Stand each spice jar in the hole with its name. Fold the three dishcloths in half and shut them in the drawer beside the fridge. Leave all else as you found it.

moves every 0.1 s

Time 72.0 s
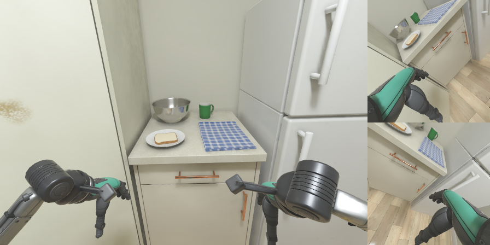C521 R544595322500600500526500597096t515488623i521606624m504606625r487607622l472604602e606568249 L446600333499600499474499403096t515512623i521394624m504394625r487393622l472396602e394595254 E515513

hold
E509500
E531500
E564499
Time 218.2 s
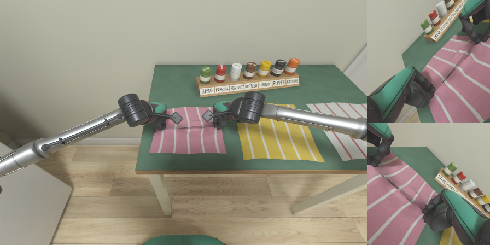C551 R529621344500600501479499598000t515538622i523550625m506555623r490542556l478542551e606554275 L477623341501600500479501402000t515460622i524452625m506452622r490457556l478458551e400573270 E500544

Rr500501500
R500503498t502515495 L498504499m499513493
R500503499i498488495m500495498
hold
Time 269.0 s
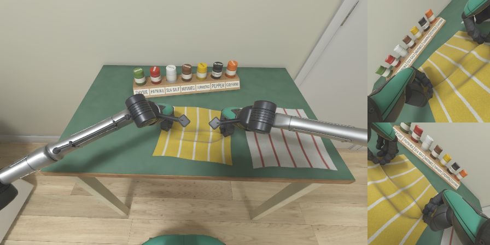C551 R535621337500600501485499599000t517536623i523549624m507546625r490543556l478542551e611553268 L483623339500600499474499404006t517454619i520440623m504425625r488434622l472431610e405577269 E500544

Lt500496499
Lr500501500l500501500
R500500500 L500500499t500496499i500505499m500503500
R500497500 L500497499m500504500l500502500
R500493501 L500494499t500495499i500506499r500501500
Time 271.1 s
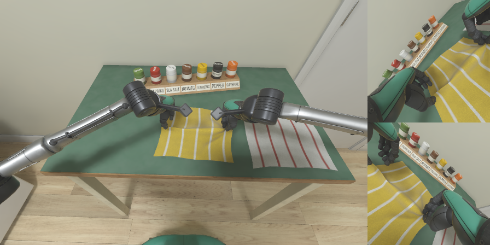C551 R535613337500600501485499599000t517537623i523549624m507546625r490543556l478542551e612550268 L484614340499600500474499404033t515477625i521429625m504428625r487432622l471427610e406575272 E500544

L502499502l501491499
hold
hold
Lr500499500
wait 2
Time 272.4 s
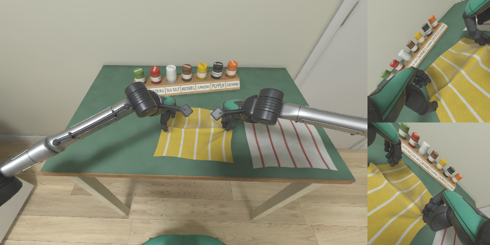C551 R535613337500600501485499599000t517537623i523549624m507546625r490543556l478542551e612550268 L485616341500600499474500404050t515486624i521421625m504421625r487420622l472419609e406576272 E500544

L499509500501500500500
L500509500
L500508500
L500506500
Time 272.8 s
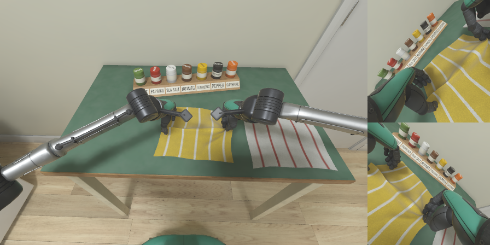C551 R535613337500600501485499599000t517537623i523549624m507546625r490543556l478542551e612550268 L485620341500600500474500404050t515486624i521421625m504421625r487420622l472419609e406577271 E500544

hold
hold
hold
L500500500
L500501500
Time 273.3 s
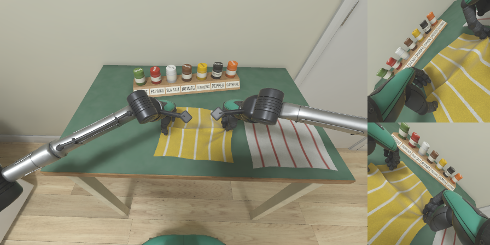C551 R535613337500600501485499599000t517537623i523549624m507546625r490543556l478542551e612550268 L484621341500600500474500404050t515486624i521421625m504421625r487420622l472419609e406578270 E500544

L500502500
L500503499
L500503499
L500502500
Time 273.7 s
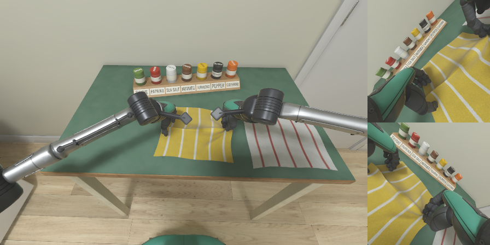C551 R535613337500600501485499599000t517537623i523549624m507546625r490543556l478542551e612550268 L484622341500600500474500404050t515486624i521421625m504421625r487420622l472419609e406578270 E500544

L500502500
L500502500
L500502500
hold
Lt501499500
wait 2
Lt501495500i500505500m500505500r500505500l500506500
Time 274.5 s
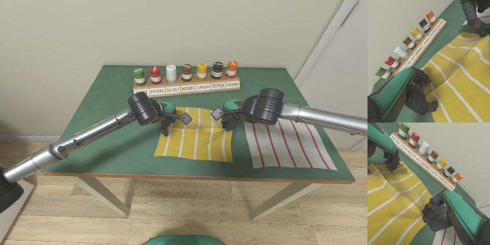C551 R535613337500600501485499599000t517537623i523549624m507546625r490543556l478542551e612550268 L484623341500600500474500404050t515486624i521421625m504421625r487420622l472419609e407578270 E500544

hold
Li500505500m500505500r500505500l500506500
Lt500495500i500505500m500505500r500505500l500506500
Li500505500m500505500r500505500l500506500
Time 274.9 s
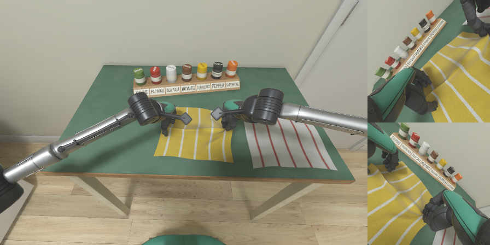C551 R535613337500600501485499599000t517537623i523549624m507546625r490543556l478542551e612550268 L484623341500600500474500404043t515485624i521427625m504427625r487426622l472426609e407578270 E500544

Lt500495500i500505500m500505500r500505500l500506500
Lt501494500i500505500m500505500r500505500l501505500
Li500505500m500505500r500505500l501505500
Lt501493500i500505500m500505500r500505500l500505500
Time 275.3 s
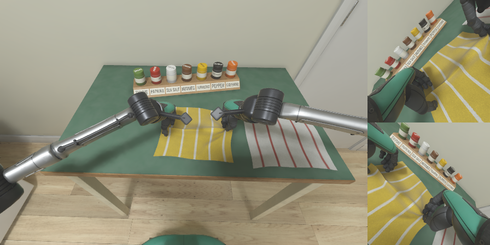C551 R535613337500600501485499599000t517537623i523549624m507546625r490543556l478542551e612550268 L484623341500600500474500404037t514485625i521433625m504433625r487433622l473433609e407578270 E500544

Lt501497500i500505500m500505500r500505500l500505500
Li500505500m500505500r500505500l500505500
Li500505500m500505500r500505500l500505500
Li500505500m500505500r500505500l500505500
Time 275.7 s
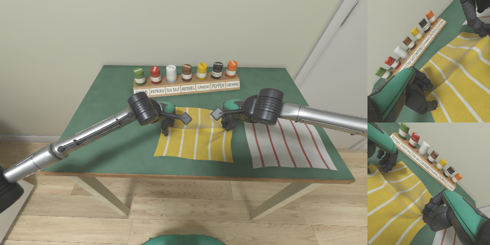C551 R535613337500600501485499599000t517537623i523549624m507546625r490543556l478542551e612550268 L484623341500600500474500404031t514485625i521439626m504439625r487439622l472439609e407578270 E500544

Li500506500m500505500r500506500l500505500
Li500506500m500505500r500506500l500505500
Li500506500m500505500r500506500l500505500
Li500508499m500505500r500506500l500505500
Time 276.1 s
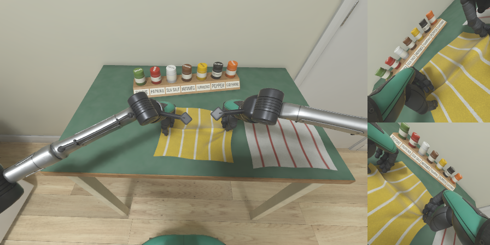C551 R535613337500600501485499599000t517537623i523549624m507546625r490543556l478542551e612550268 L485622341500600500474501404024t515484625i521444626m504445626r487446622l472445609e407578270 E500544

L500503499i500508499m500506500r500506500l500505500
Lm500506499r500506500l501504500
Li500502499m500506499
Lt501484498i499505498m500503498
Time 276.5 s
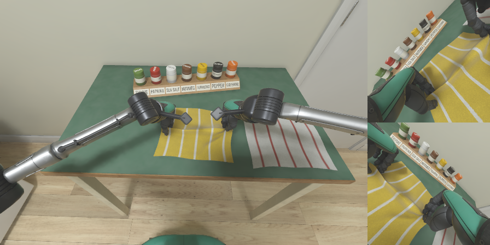C551 R535613337500600501485499599000t517537623i523549624m507546625r490543556l478542551e612550268 L485623341500600501474501404016t515483625i521453625m504451625r487453622l472451609e407578270 E500544

Lt502469492i499511495m501506497
Lt504456484i498517491m501508495
Lt505460483i498515491m501510495
Li497514492
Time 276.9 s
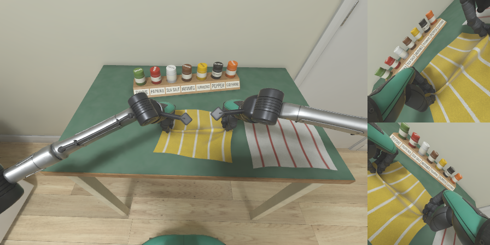C551 R535613337500600501485499599000t517537623i523549624m507546625r490543556l478542551e612550268 L485623341500600500474500404000t515470623i521456623m505456622r487453622l473451609e407578270 E500544

Lt505463483i497517490m501507497
Lt505463483
hold
Lt505462482
L499503500
Lt505463482
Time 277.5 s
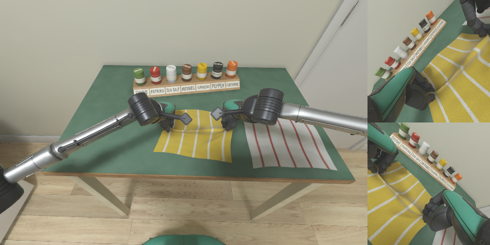C551 R535613337500600501485499599000t517537623i523549624m507546625r490543556l478542551e612550268 L485623341501600500474501404000t515468624i521454624m503456623r487453622l473451609e407578270 E500544

hold
hold
hold
L499502500
hold
hold
hold
L499503500
hold
hold
L499502500
hold
hold
L499503500
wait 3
R500497500 L499499500
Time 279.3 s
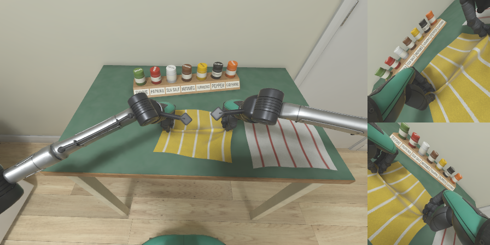C551 R535613337500600501485499599000t517537623i523549624m507546625r490543556l478542551e612550268 L485623341501600500474501404000t515468624i521454624m503456623r487453622l473451609e407578270 E500544

R500493500 L499494500
R500490500 L499489500
R500488500 L500484500
R500485500 L499481499
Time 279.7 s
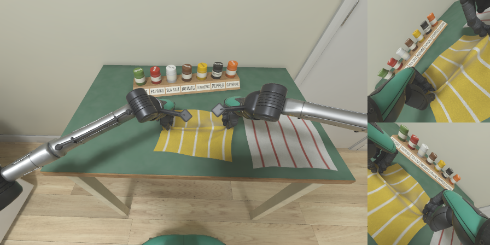C551 R535609337500600501485499599000t517537623i523549624m507546625r490543556l478542551e612549268 L484618341500600500474500404000t515467623i521454624m503456623r487453622l473451609e406577271 E500544

R500483500 L500480499
R500483500 L499480499
R500484500 L500479500
R500483500 L499480500
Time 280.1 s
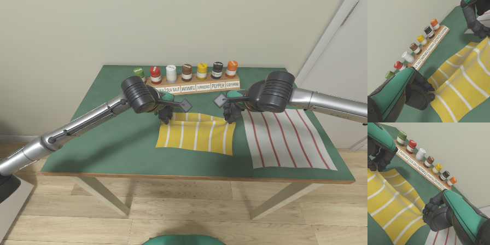C551 R535602337500600501485499599000t517537623i523549624m507546625r490543556l478542551e613547268 L484610341500600501474501403000t515467623i521454624m503456623r487453622l473451609e406575273 E500544

R500483499 L500480499
R500484499 L500479499
R500483500 L500479500
R500483501 L499480500
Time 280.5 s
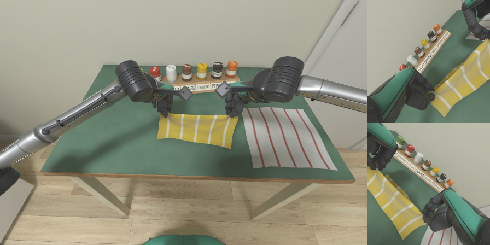C551 R535594337500600501485499599000t517537623i523549624m507546625r490543556l478542551e613544268 L484601341500600500474501403000t515467623i521454624m503456623r487453622l473451609e406573275 E500544

R500484500 L499480499e498491506
R500484500 L499480499
R500483500 L500479500
R500483500 L500479499
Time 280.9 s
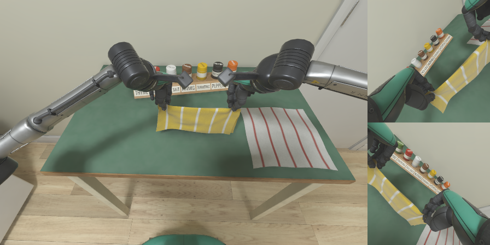C551 R535587337500600501485499599000t517537623i523549624m507546625r490543556l478542551e613542268 L484592341500600500474501403000t515467623i521453624m503456623r487453622l473451609e406569277 E500544

R500483500 L500480499
R500484499 L499480499
R500484500 L499480500
R500485500 L500481500
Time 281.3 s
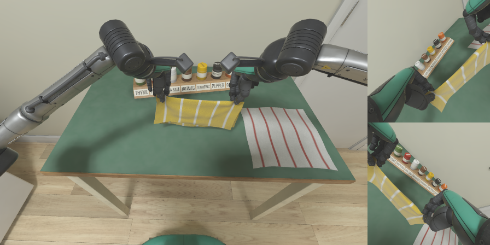C551 R535580337500600501485499599000t517537623i523549624m507546625r490543556l478542551e613540269 L484583341500600501474501404000t515467623i521453624m503456623r487453622l473451609e407566280 E500544

R500486500 L500483499
R500489500 L500487499
R500493500 L500491500
R500496500 L500495500
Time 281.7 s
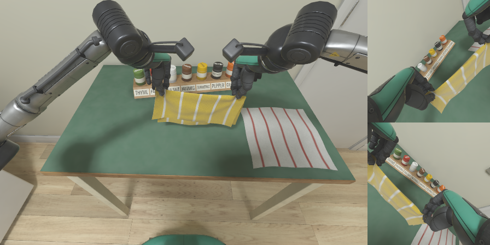C551 R535576337500600501485499599000t517537623i523549624m507546625r490543556l478542551e613538269 L484577340500600500474501404000t515467623i521453624m503456623r487453622l473451609e408564282 E500544

hold
hold
hold
hold
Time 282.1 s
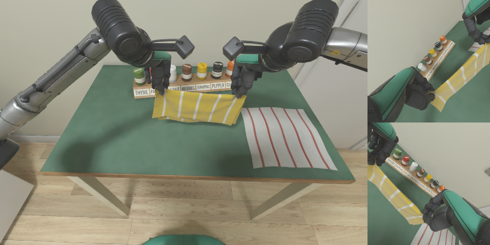C551 R535575337500600501485499599000t517537623i523549624m507546625r490543556l478542551e613538269 L484577340500600500474500403000t515467623i521453624m503456623r487453622l473451609e408564282 E500544

hold
hold
B500502503
B500506508
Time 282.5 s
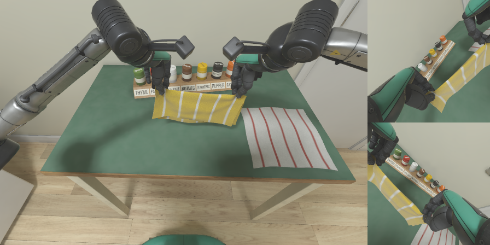C551 R535575337499600501485499599000t517537623i523549624m507546625r490543556l478542551e613538269 L484577340500600500474500403000t515467623i521453624m503456623r487453622l473451609e407564282 E500544

B501511514
L497500500 B501516521
B501521528
B500525535
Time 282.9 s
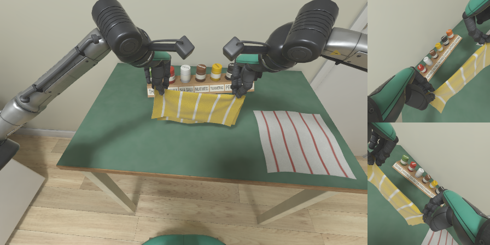C551 R535575337499600501485499599000t517537623i523549624m507546625r490543556l478542551e613538269 L483577340500600500474500403000t515467623i521453624m503456623r487453622l473451609e407564282 E500544

B500530541
B501535546
B501539552
B500542557
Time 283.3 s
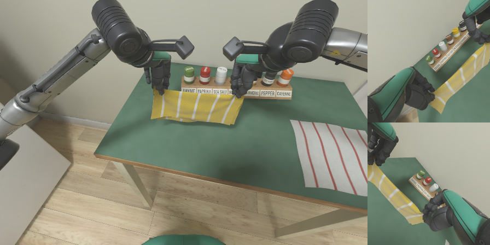C551 R535575337499600501485499599000t517537623i523549624m507546625r490543556l478542551e613538269 L483577340500600500474500403000t515467623i521453624m503456623r487453622l473451609e407564282 E500544

B500546562
B500549567
B499552571
B499555574
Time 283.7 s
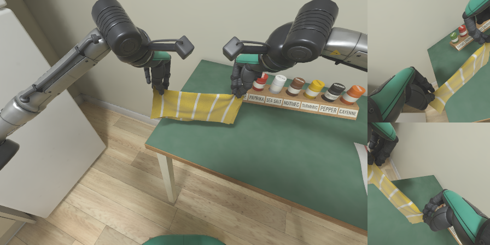C551 R535575337499600500485499599000t517537623i523549624m507546625r490543556l478542551e613538269 L483577340500600500474500403000t515467623i521453624m503456623r487453622l473451609e407564281 E500544

B500557577
B499559579
B499561581
B499562583
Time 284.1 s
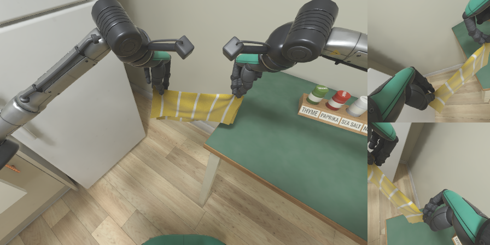C551 R535575337500600500485500599000t517537623i523549624m507546625r490543556l478542551e613538269 L483577340500600500474500403000t515467623i521453624m503456623r487453622l473451609e407564281 E500544

B499562584
B499562584
B499562584
B498561583
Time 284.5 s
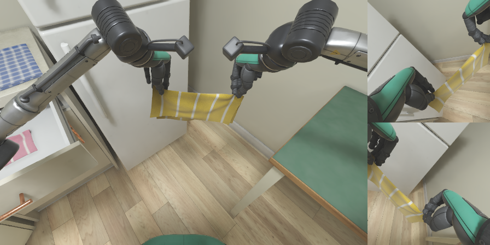C551 R535575337500600500485500599000t517537623i523549624m507546625r490543556l478542551e613538269 L484577340500600500474500403000t515466623i521453624m503456624r487453622l473451609e408564281 E500544

B499560582
B499559580
B499558578
B499555575
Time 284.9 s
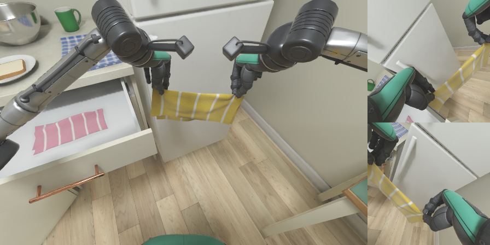C551 R535575337500600500485500599000t517537623i523549624m507546625r490543556l478542551e613538269 L484577340501600500474500403000t515466623i521453624m503456624r487453622l473451609e408564281 E500544

B500552571
B500550567
B500547562
B500543558
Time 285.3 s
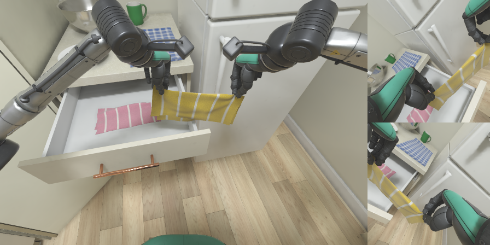C551 R535575337500600500485500599000t517537623i523549624m507546625r490543556l478542551e613538269 L484577340501600500474500403000t515466623i521453624m503456624r487453622l473451609e408564281 E500544

B501539553
B501535547
R502500499 B500531541
B500526535
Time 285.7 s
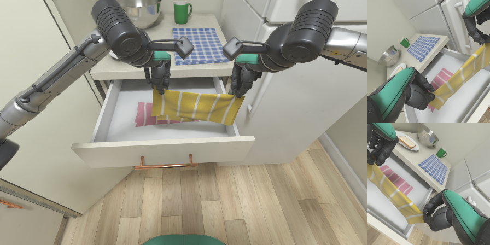C551 R535575337500600500485500599000t517537623i523549624m507546625r490543556l478542551e613538269 L484577340501600500474500403000t515466623i521453624m503456624r487453622l473451609e408564281 E500544

B501521529
B501516523
B501512516
B500507509
